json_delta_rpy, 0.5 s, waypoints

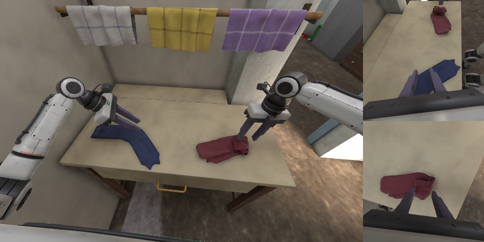R 503 -237 862, -1 10 -99, 11 -99 -11, 56. L 509 240 880, 19 -53 -83, -94 -33 0, 38. Base. Head 6 49. Camera 148 8 1340, 66 7 -75, 10 -100 0

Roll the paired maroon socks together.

{"right": {"position": {"x": -1.2, "y": -13.1, "z": 0.0}, "rotation": {"roll": 3.8, "pitch": 0.5, "yaw": 0.1}}, "left": {"position": {"x": 0.2, "y": 0.2, "z": 0.0}}, "base": {"forward": 0.1, "left": 0.0, "turn_left": 0.0}}
